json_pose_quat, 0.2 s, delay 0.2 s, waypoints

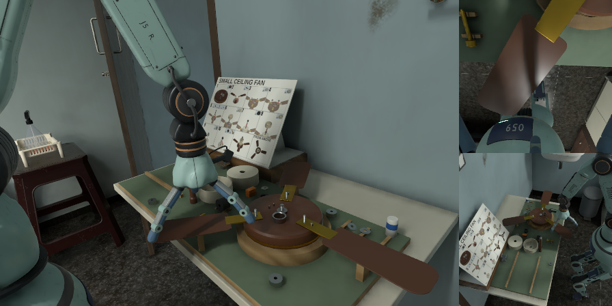R 270 -122 865, -1 0 -100, -64 -77 1, 142, tips 0 -109 127, 94 54 130, -94 54 130. Base. Camera -80 -509 1198, 72 60 -35, 62 -78 -8
{"arm": {"position": [0.270, -0.122, 0.865], "rotation": [0.002, 0.940, -0.341, -0.003], "gripper": 0.142, "thumb": [0.000, -0.109, 0.127], "index": [0.094, 0.054, 0.130], "middle": [-0.094, 0.054, 0.130]}, "base": [0.000, 0.000, 0.000]}

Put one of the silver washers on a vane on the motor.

{"arm": {"position": [0.354, -0.132, 0.875], "rotation": [0.001, 0.995, 0.104, -0.004], "index": [0.095, 0.055, 0.128], "middle": [-0.095, 0.055, 0.128]}, "base": [0.001, 0.001, 0.000]}
